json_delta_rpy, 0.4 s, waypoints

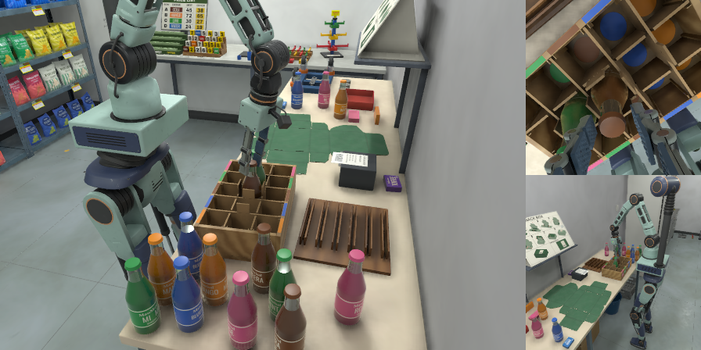R 371 -47 186, -19 7 -98, -34 -94 0, 45. Base. Camera 617 -853 655, -22 83 -52, 97 26 0

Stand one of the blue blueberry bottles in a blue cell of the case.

{"arm": {"position": {"x": -7.6, "y": -23.3, "z": 38.9}, "rotation": {"roll": 0.0, "pitch": 0.3, "yaw": 0.0}}, "base": {"forward": -0.6, "left": 0.0, "turn_left": 0.0}}
